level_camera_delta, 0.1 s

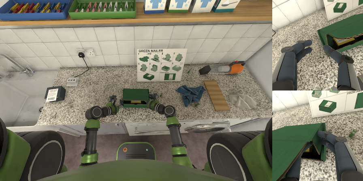R 95 778 399, -20 55 81, 98 16 13, 0, tips 0 -6 143, 12 7 145, -12 10 145. L -137 741 353, 15 57 81, 88 29 -36, 30, tips 0 24 145, 12 -23 147, -12 -23 147. Base. Head 0 60. Camera 895, 0 87 50, 100 0 0

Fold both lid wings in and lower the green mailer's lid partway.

R500503500499499500500t500518490i500483493m500489495 L489481493508526552500t500500500i500500500m500501500 B500500500
